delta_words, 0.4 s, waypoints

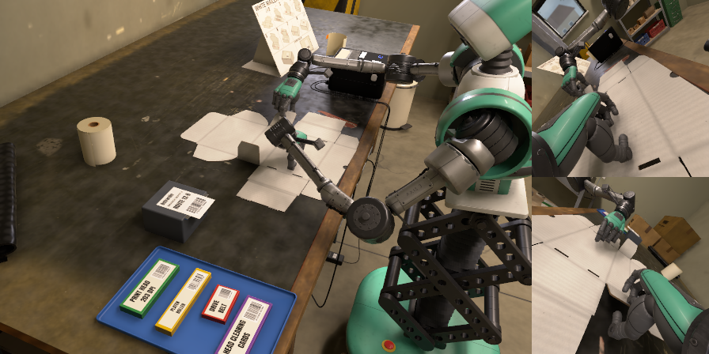R 110 729 1356, -12 96 -25, -44 -27 -86, 24, tips 16 20 106, 17 74 107, 6 43 74, -10 40 66, -21 39 60. L 134 744 1118, 7 98 19, -37 20 -91, 24, tips 16 -20 106, 17 -74 107, 6 -44 74, -10 -40 67, -21 -39 60. Base. Camera 748, 3 59 81, 100 -5 0

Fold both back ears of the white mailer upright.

R left 9 down 3 near 21 tipaway 0 open 1t500500500i500500500m500501499l500500500 L right 0 tipaway 0t500500500i500500501m500500499r500500500l500500499 B500500500
